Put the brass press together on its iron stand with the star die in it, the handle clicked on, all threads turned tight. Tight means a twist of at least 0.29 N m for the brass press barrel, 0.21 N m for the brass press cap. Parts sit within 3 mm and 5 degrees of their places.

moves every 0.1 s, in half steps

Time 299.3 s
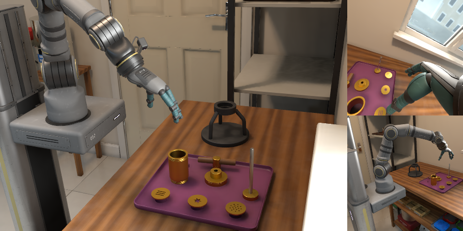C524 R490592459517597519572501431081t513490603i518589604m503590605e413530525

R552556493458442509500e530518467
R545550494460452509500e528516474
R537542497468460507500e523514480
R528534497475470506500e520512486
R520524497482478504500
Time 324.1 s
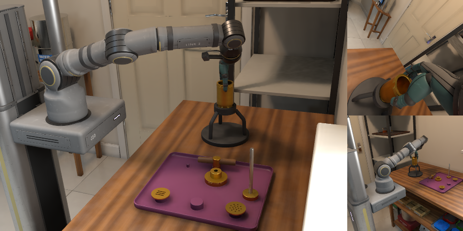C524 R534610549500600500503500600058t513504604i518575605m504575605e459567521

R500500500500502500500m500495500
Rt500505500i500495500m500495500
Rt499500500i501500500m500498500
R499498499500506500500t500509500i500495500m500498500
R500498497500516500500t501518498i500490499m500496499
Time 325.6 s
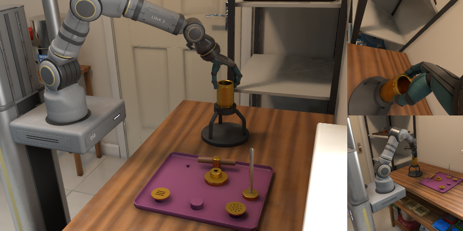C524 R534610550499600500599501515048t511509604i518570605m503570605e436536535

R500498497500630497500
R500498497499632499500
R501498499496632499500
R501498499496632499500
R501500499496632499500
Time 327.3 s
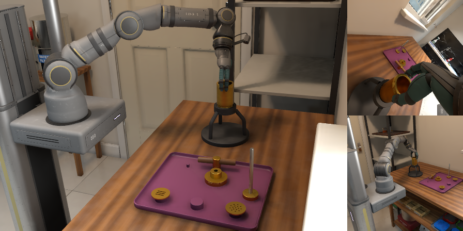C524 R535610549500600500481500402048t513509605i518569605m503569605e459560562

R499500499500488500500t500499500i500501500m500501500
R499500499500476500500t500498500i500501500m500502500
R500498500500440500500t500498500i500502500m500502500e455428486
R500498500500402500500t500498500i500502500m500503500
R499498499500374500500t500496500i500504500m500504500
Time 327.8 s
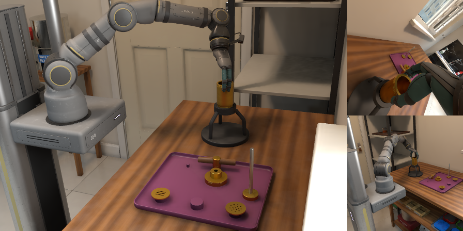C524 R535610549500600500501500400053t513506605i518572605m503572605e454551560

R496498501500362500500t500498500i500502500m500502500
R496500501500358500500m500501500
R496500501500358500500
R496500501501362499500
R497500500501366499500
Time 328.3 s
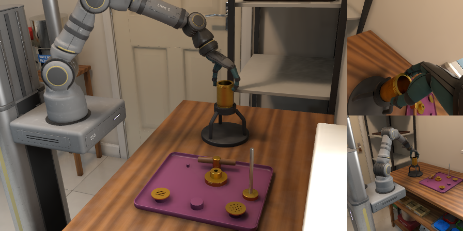C524 R534611550499600500588501452058t513504605i518574605m503575605e438535550

R500498497501370499500
R501498496501372499500
R501496496501370499500
R501492496503364497500
R503490494506360497500
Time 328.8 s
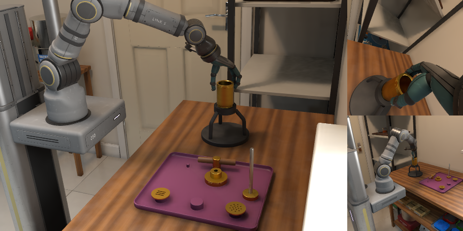C524 R534611550498600497595503532058t513504605i518575605m503575605e438539528

R503490494507358499500
R501492493507358499500
R501496493506360500500
R499502493504386501500
R497504494501428501500
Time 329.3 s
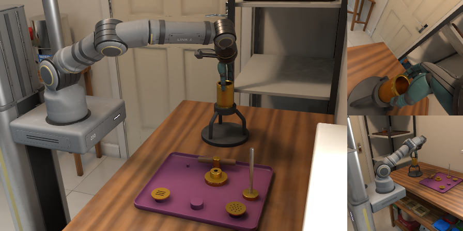C524 R535609549501600499518500598058t513504605i518575605m503575605e455562519

R496504499501466501500
hold
hold
hold
Rt500502500i500498500m500497500
R499498499500502500500t500504500i500496500m500495500
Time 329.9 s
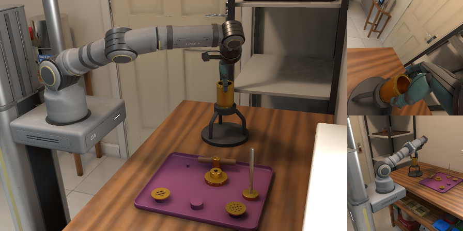C524 R534610549500600500503500600058t513504605i518574605m503574605e458566522

Ri500496500m500495500
Rt500504500i500495500m500495500
R499498499500502500500t500504500i500495500m500499500
R500500497500506500500t499500500i499500500
R500500497500516500500t500508499i500495499m500497499
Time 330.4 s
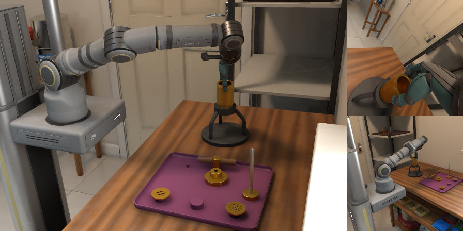C524 R534610549500600500504500600051t513507605i518570606m503571606e458566521

R500500497500532500500t501517498i499490499m500493499
R501498499500564500500t502523496i500485498m500491498e443446461
R500498500500596500500t502522497
R500498500500618500500t501523496i499484498m500489498
R499500499501626499500
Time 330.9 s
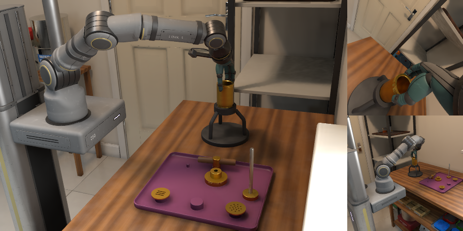C524 R534610549499600499549501587048t513509604i519569605m503569605e447554516

R499500499501630499500t501524496
R499502499500630500500
R499502496500630500500
R499500496500630497500
R499498496500630497500
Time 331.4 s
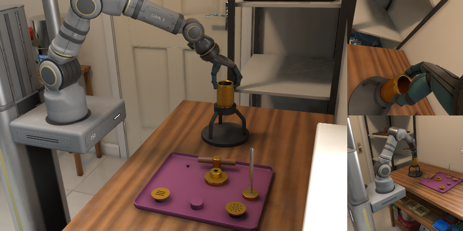C524 R534611550498600500599502515047t512509604i518569605m503570605e437536535

R499498496500632497500
R499498496499632499500
R500498497497632497500
R500498497496632499500
R500498497496632499500
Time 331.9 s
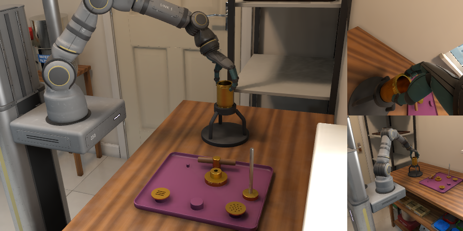C524 R535610549500600501565501424047t514509605i518569605m503569605e440537554

R500498497497632500500
R499498499497628500500
R497498500499614501500
R497498500499594501500
R496498501500560500500
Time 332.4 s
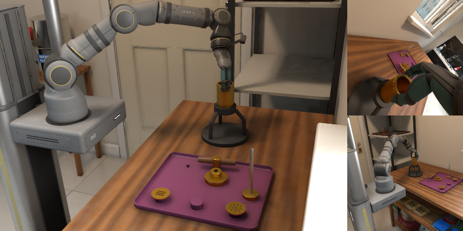C524 R535610549500600500495500400047t513509605i518568605m503569605e456555562

hold
hold
R497498500
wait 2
Rt501512499i499492499m501495499
R497498500500496500500t500501500i500500501m500499500
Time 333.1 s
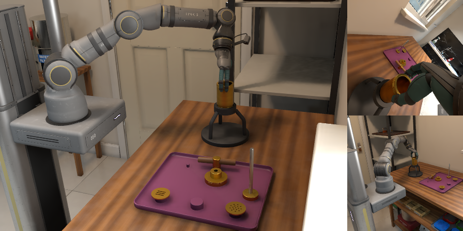C524 R535610549500600500481500402048t513508605i518569605m503569605e459560562

R497498500500488500500t500499500i500501500m500501500
R499498501500476500500t500498500i500501500m500502500
R500498500500440500500t499498500i500502500m500502500
R500498500500402500500t499497500i500502500m500503500e431404479
R499498499500374500500t499496500i500504500m500504500
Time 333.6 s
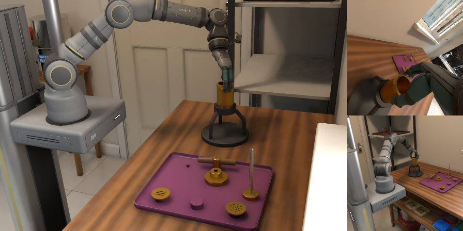C524 R535610549500600500517500402055t513505605i519572606m503573605e453551561

R497498500500362500500t499498500i499503500m500503500
R496498501500358500500i499502500m501501500
R494500503500358500500
R496500501500362500500
R497500500501366499500
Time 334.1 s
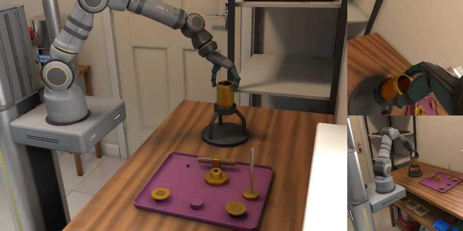C524 R534611550498600500588502452059t513503605i518575606m504575605e438535550

R500500497501370499500
R501498496501372499500
R501496496503368497500
R503492497504364496500e530570356
R503488494507360496500
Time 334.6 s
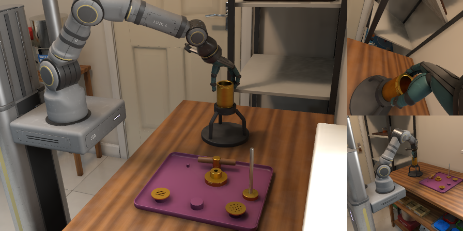C524 R534612550498600497586503550059t513503605i518575606m504575605e438539528

R503488494507358499500
R501492493507358499500
R501496493506360500500
R499502493504386501500
R497504494501428501500
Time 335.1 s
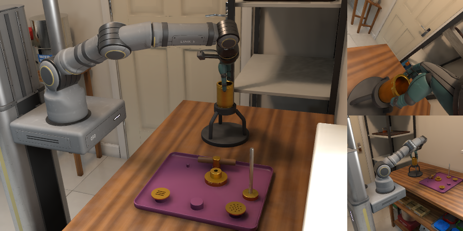C524 R535610549501600500512500599059t513503605i518575606m504575605e455562519

hold
hold
hold
hold
Rt500502500i500499500m500497500
Rt500504500i500497500m500495500
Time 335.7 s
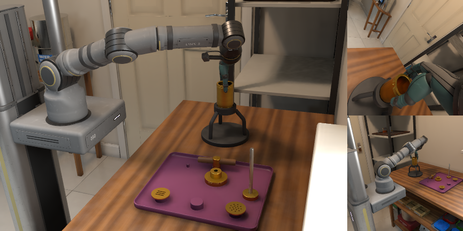C524 R534610549500600500503500600058t513504605i518575606m504574605e458567522

R499500499500502500500t500504500m500495500
Rt500504500i500497500m500495500
R499498499500504500500t500500499i500497500m500499500
R499498499500506500500t500499500i500497500
R499498499500516500500i500496500
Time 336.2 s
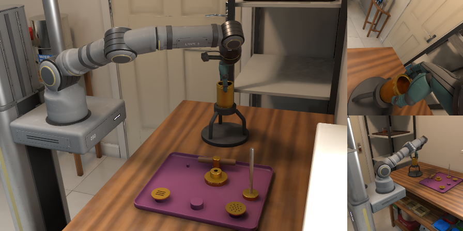C524 R534610549500600500505500600052t513506604i518571606m504571606e458566521

R499500499500532500500
R500498497500564500500t501510500m500497499
R500500497500594500500t501519498i500492499m500494499
R500500497501616499500t502525496i499487498m500492498
R499500499501628499500i499486498m500491498
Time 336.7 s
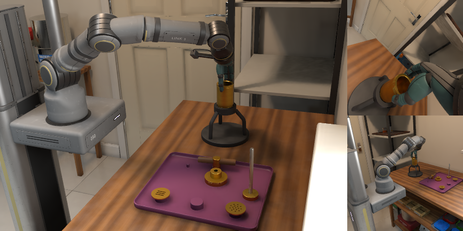C524 R534610549500600499541501591049t513508605i518569606m504570605e447554516

R499500499501630499500t501524496i499485498m500489498
R499502499500632500500
R500502497500630500500
R500500497499630499500
R499498496500630497500
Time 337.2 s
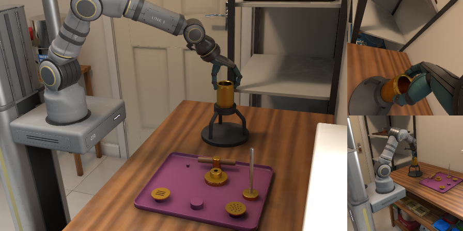C524 R534611550498600500599502514048t512510604i518569605m503570605e437536536

R499498496500630497500
R499498496500632497500
R500498497497632497500
R500498497496632499500
R500498497494632500500
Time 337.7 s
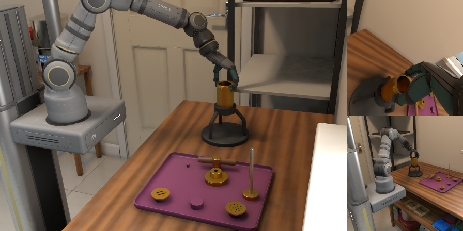C524 R535611549499600502578502437048t513510605i519570605m503570605e440538554

R500498497496632501500
R499498499497628500500
R497498500497614500500
R497498500497594500500
R496498501499560501500
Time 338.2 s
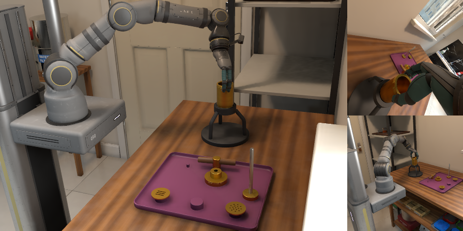C524 R535611549500600500495500400048t513509605i518569605m503570605e456555562

R494498500500532500500
hold
hold
R497498500
hold
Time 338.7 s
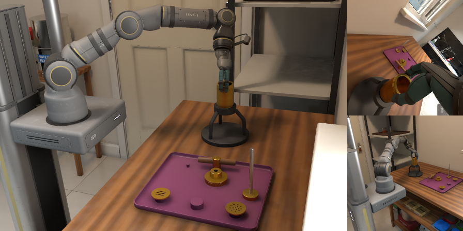C524 R535611549500600500480500402048t513509605i519569605m503569605e459561562

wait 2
Rt500512499i499492499m501495499
R497498500500494500500t501500500i500499500m500499500
R497498500500488500500t500499500i500501500m500501500
R499498501500474500500t500499500i500502500m500502500
R500498500500440500500t499498500i500502500m500502500e455428492
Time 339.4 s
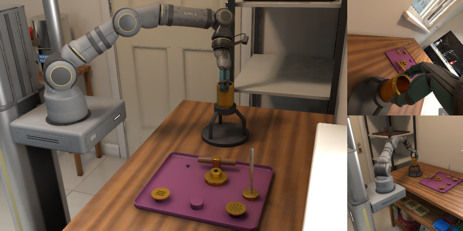C524 R535611549500600500489500401052t514507605i519572605m503572605e458558563

R500498500500402500500t499498500i500502500m500503500
R499498499500374500500t499496500i500504500m500504500
R496498501500362500500t499498500i499503500m500502500
R496500501500358500500m500501500
R496500501500358500500i499500500
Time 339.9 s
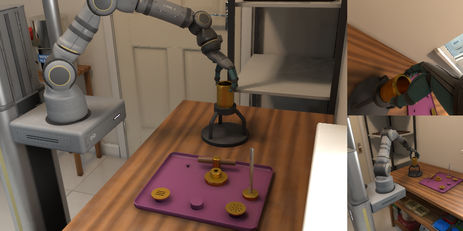C524 R535611549499600500570501428058t513504605i518575606m503575605e443539556

R496500501501362499500
R497500500501366499500
R499498499501370499500
R501498496500374497500
R501496496503372497500
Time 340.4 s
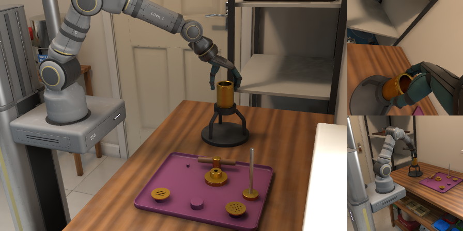C524 R534612550498600498599502513059t513504605i518575606m503575605e436535539

R503492497504368499500e529568357
R503490497506362497500e545592367
R503488494507358499500
R503490492507358499500
R500496492506360500500
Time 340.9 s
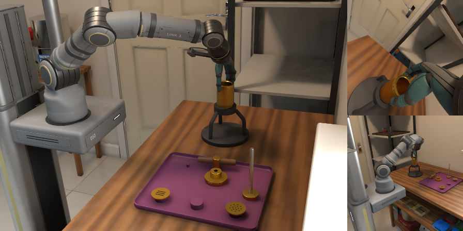C524 R534610550500600498553502585059t513504605i518575606m503575605e446552517

R499502493506382500500
R497504494504424501500
hold
hold
hold
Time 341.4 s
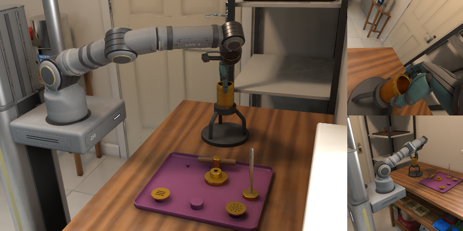C524 R534611549500600500503500600059t513504605i518575606m503575605e458566521

hold
Rt500501500i500499500m500498500
Rt500504500i500496500m500495500
R499498499500502500500
Rt500504500i500496500m500495500
Rt500504500i500496500m500495500
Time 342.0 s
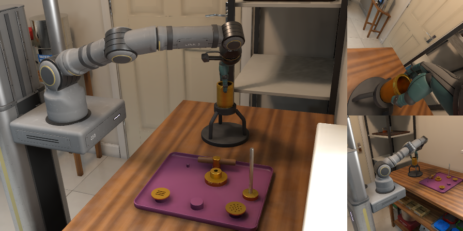C524 R534611549500600500504500600052t513506605i518571606m503571606e458566521

R500500500500504500500t500499500i500496500m500500499
R500500500500516500500t500503500i500499500m500499500
R499500499500534500500t500513499i500494499m500496499
R499498499499566499500t501522497i500489499m500493499
R499498499499596499500t502524496i499487498m500492498
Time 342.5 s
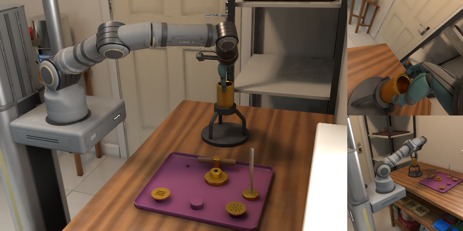C524 R534611549500600500527500596048t512508604i518569605m503570605e454562518

R499498499500616500500t502524496i499485498m500490498
R499500499501626499500t502524496
R499500499501628499500
R499502499500630500500
R499502499500630500500
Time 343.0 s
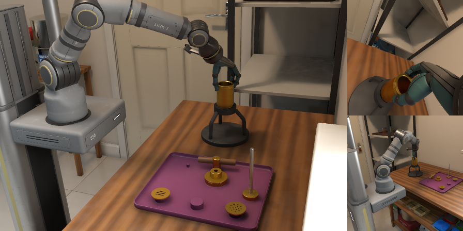C524 R534611550499600500591501541048t512509604i518569605m503570605e439541525

R499500499500630500500
R499498499500630497500
R500496497500632497500
R500496497499632499500
R500496497497632497500
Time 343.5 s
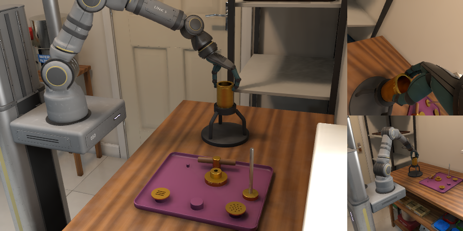C524 R534611549499600502588502453048t513510604i518570605m503570605e437535549

R500496497496632499500
R500498497494632500500
R499498499496632501500
R499498499497628500500
R497498500497614500500
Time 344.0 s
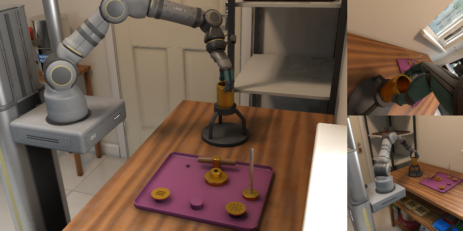C524 R535611549500600501524501403048t514509605i518569605m503569605e450547561

R497498500499592501500
R496498501499560501500
R496498501500532500500
hold
hold
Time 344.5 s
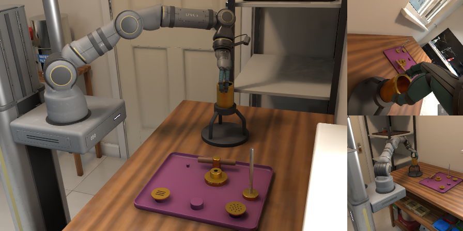C524 R535611549500600500481500402048t514509605i518569605m503569605e459560563

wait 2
R497498500500498500500t500512499i499492499m501495499
R497496500500494500500t499500500i500499500m500499500
R497496500500488500500t500499500i500501500m500501500
R499498499500474500500t500498500i500501500m500502500
R499498499500438500500t500498500i500502500m500502500e455428492
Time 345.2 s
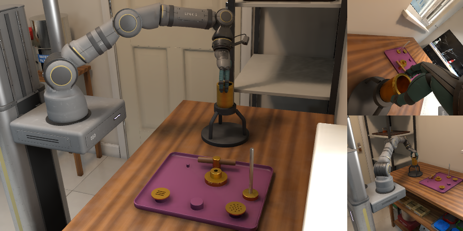C524 R535611549500600500486500401052t515507605i518572605m503571605e458558563

R499498499500402500500t499498500i500502500m500503500
R497498500500374500500t499495500i500504500m500504500
R496498501500362500500t499497500i500503500m500502500
R496500501500358500500t499499500i500501500
R497500503500358500500
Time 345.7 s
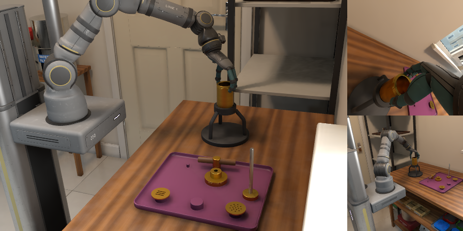C524 R535611549500600500554500416059t514503605i518575605m503575605e443539557

R496500501500362500500
R497498500501366499500
R500498497501370499500
R501498496501374499500
R503496497501372499500
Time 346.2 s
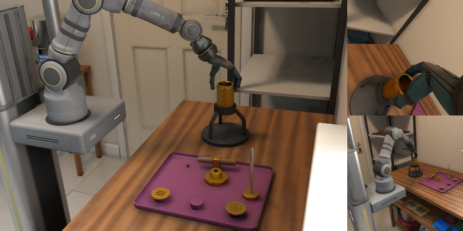C524 R534612550498600499600502505059t513503605i518575605m503575605e436535540

R503492497504368499500
R503490497506362497500e545590370
R501490496508358497500e562610395
R501492493507358499500
R500494492506360500500
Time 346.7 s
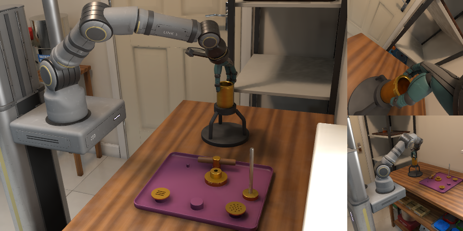C524 R534611550500600498562502579059t513503605i518575605m503575605e446551518

R499500493504382501500
R497504494504424501500
hold
hold
hold
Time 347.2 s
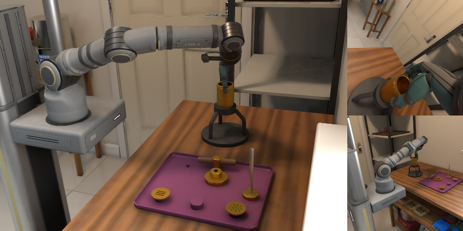C524 R534611549500600501503499600059t513503605i518575605m503575605e458566522

hold
Rt500501500i500498500m500498500
Rt500504500i500495500m500495500
Ri500495500
R500498500500502500500t499504500i500495500m500495500
Rt499504500i500499500m500495500
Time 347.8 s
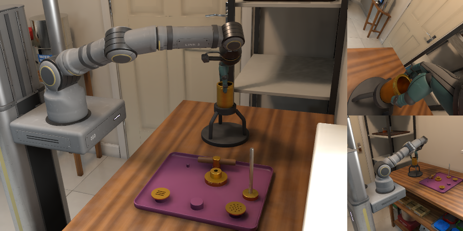C524 R534611549500600500503500600052t513506605i518570605m503570605e458566522

R499498499500506500500t500505500i499497500m500499500
R499498499500516500500t501514499i499492499m500497499
R499500499500532500500t501522497i499486498m500494498
R500498500499564499500t502523496i500486498m500492498
R500498500499596499500t502524496i500484498m501491498
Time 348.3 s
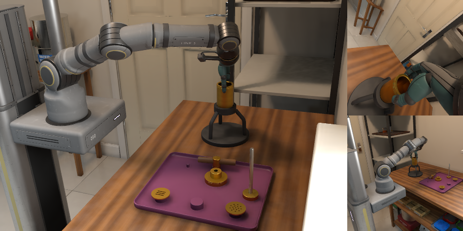C524 R534611549500600500520500598048t513508604i518569605m503569605e454561519

R500498500500618500500
R499500499500626500500
R499500499500630500500m500492499
R499502499500630500500
R499502499500628497500
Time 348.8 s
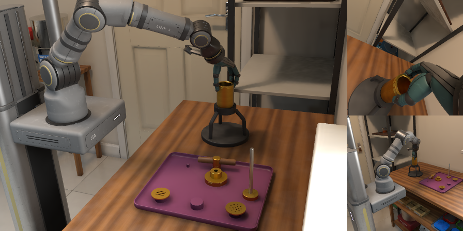C524 R534611550499600499587501549048t511508604i519569605m504569605e439541526

R499500499500626497500t505524497m500491499
R499498499500626497500
R500498497501628499500
R500498497499630499500
R500498497496632499500
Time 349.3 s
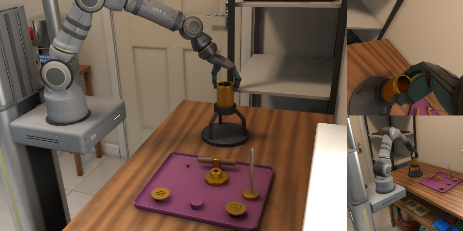C524 R534611549499600502596501471048t513510605i519570605m503570605e437535549

R500498497496632499500
R501498499496632499500
R500498500496632501500
R500498500496630501500
R497498500497616500500
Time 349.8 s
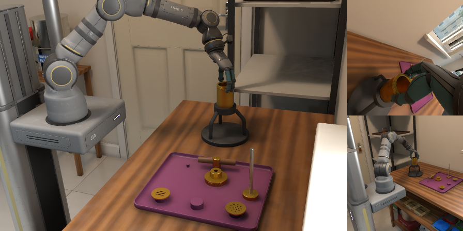C524 R535611549500600501526501403048t514508605i519569605m503569605e450547562

R497498500497596500500
R497498500500564500500
hold
hold
hold
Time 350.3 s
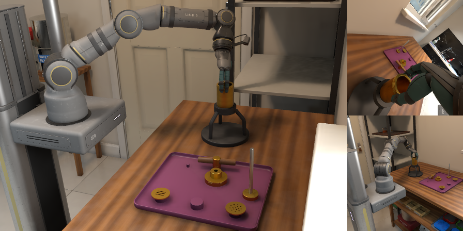C524 R535611549500600500482500402048t514509605i519569605m503569606e459560563

hold
hold
Rt501513499i499491499m500495499
R499498501500496500500t500501500i500499500m500499500
R499498501500488500500t500499500i500501500m500501500
R499498501500474500500t500498500i500501500m500502500
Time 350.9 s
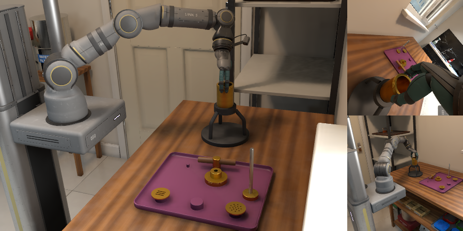C524 R535611549500600500484500401051t515507605i519571605m503570606e459560563

R500498500500440500500t500498500i500501500m500502500e453428493
R500498500500402500500t500497500i500502500m500502500
R499498499500374500500t500498500i500502500m500503500
R496498501500362500500t499499500i500503500m500503500
R496500501500358500500i499502500
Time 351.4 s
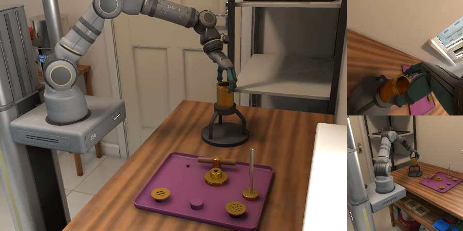C524 R535611549499600500554500416057t514505605i519574605m503574606e446543560

R496500501500358500500i499501500
R496500501500364500500
R497500500501370499500t499499500
R499500499501374499500
R501498496501376499500
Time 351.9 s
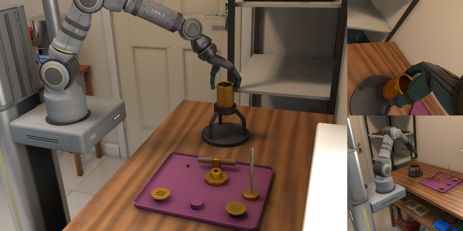C524 R534612550498600499599502486059t513504605i518575605m503575606e436534545

R501496496501374499500
R503492494504368499500
R503490494506362497500t500500499
R503490494508360497500
R503492494507360499500
